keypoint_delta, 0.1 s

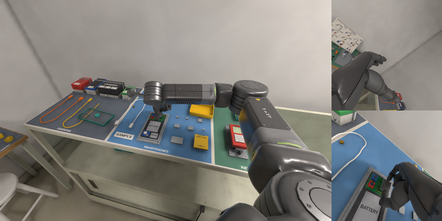R -28 444 515, 0 100 3, 26 -3 96, 16, tips 17 25 107, 17 67 108, 7 45 65, -10 41 58, -22 41 53. L -565 97 60, 9 1 100, 100 4 -9, 96, tips 15 12 123, 21 -106 124, 4 -106 125, -13 -107 122, -28 -104 102. Base. Head -32 39. Camera 473, 0 63 78, 100 0 0

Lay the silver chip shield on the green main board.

R500504501504499514496500484t500502498i500495499m500500500r500500500l500500500 L500500500500500499500499499 B500500500 E500500
